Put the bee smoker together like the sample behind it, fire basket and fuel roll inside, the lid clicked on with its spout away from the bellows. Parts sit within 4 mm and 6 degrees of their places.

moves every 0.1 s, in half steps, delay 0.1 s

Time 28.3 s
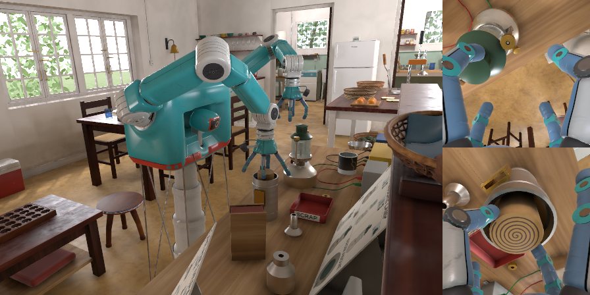C517 R537605505500600501531499595054t500467623i580500620m500534623r420500620e496505465 L573568567500600500468500405089t500551623i551500623m500449623r449500623e564496637

hold
R498496502
hold
R498498504
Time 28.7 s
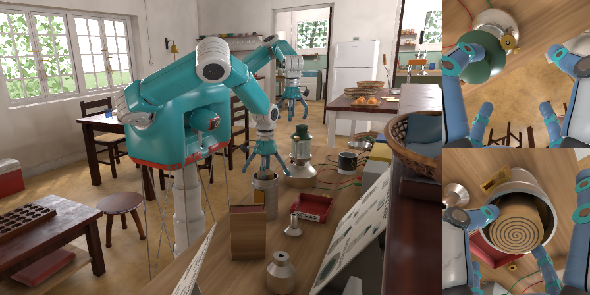C517 R537605505500600501531499595054t500467623i580500620m500534623r420500620e496505465 L573568567500600500468500405089t500551623i551500623m500449623r449500623e564496637

hold
hold
hold
Rt500504499m500494499
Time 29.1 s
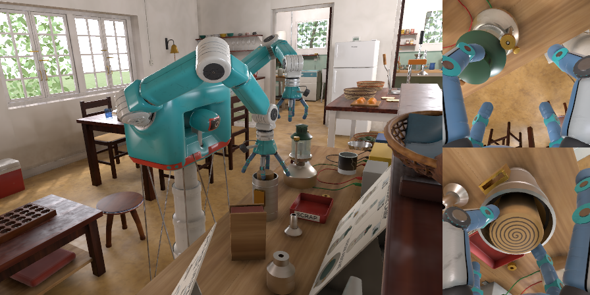C517 R536605506500600501531499595054t500467623i580500620m500534623r420500620e496505466 L573568567500600500468500405089t500551623i551500623m500449623r449500623e564496637

R498498502498500500500t500500501m500499500
Rt500498500m500502500
Rt500497500m500503500
Rt500497499m500504500
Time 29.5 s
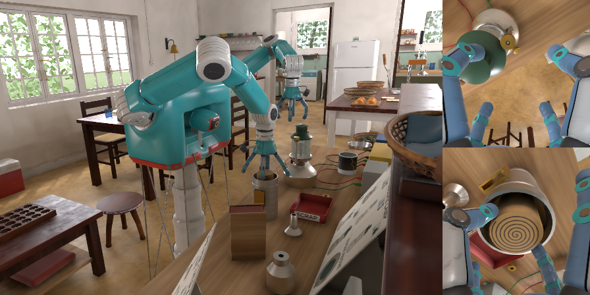C517 R536606506500600500531500595058t500465624i580500620m500536623r420500620e496505466 L573568567500600500468500405089t500551623i551500623m500449623r449500623e564496637

Rt500494500i505500497m500505500r495500497
Rt500495500i510500494r490500494
Ri510500493m500503500r490500493
Ri509500494m500502500r491500494
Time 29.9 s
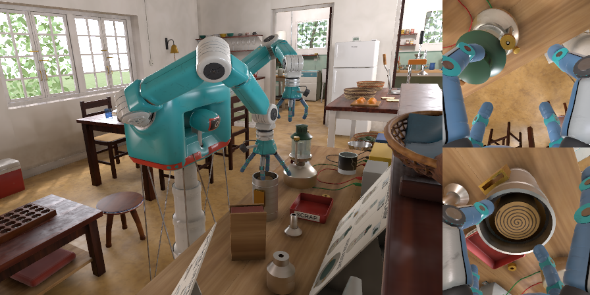C517 R536606506500600500531500595067t500459623i586500617m500540623r414500617e496505466 L573568567500600500468500405089t500551623i551500623m500449623r449500623e564496637

hold
Ri505500496r495500496
Ri503500497r497500497
Ri503500497r497500497
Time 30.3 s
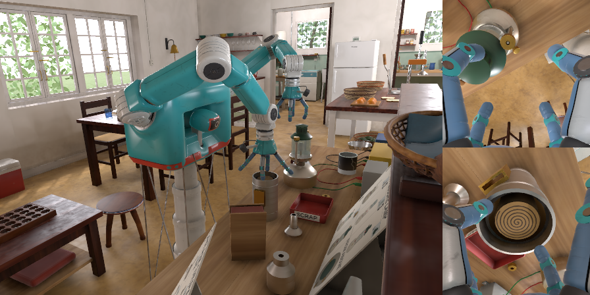C517 R536606506500600500531500595069t500459623i592500612m500541623r408500612e496505466 L573568567500600500468500405089t500551623i551500623m500449623r449500623e564496637

Ri503500497r497500497
Ri505500495r495500495
R498488500
R498476500
R498468502
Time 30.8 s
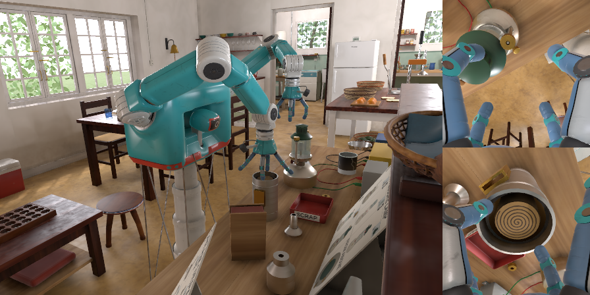C517 R536605506500600500531500595069t500459623i592500613m500541623r408500613e496505466 L573568567500600500468500405089t500551623i551500623m500449623r449500623e564496637

R498470502
R500478500
R500488500
hold
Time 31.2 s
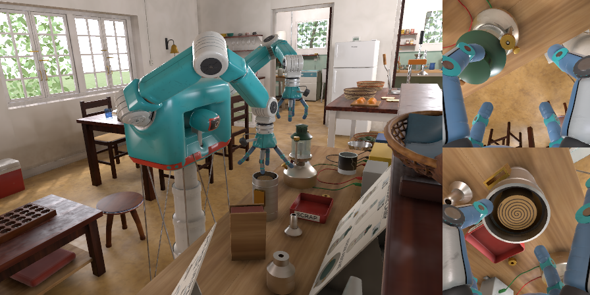C517 R536600506500600500531500595069t500459623i592500612m500541623r408500612e494502465 L573568567500600500468500405089t500551623i551500623m500449623r449500623e564496637

hold
hold
Rt500498500i503500497m500502500r497500497
Rt500490502i498500502m500509502r502500502
Rt500481502i489500507m500520502r511500507
